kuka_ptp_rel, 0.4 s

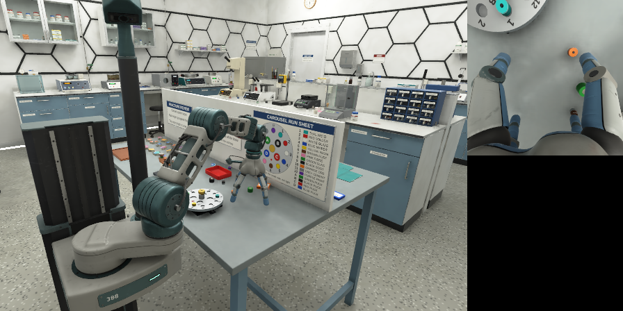R joints -61 -44 40 74 -2 69 16, 17 590 884, 0 -4 -100, 0 100 -4, 160, tips 0 -93 157, 93 0 158, 0 93 158, -93 0 158. Torso joints 538. Base. Camera 762 -120 1407, -73 60 -33, 63 77 2

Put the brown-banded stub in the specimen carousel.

PTP_REL {A1 -0.07, A2 -0.34, A3 -0.18, A4 0.46, A5 -0.04, A6 -0.27, A7 0.44}
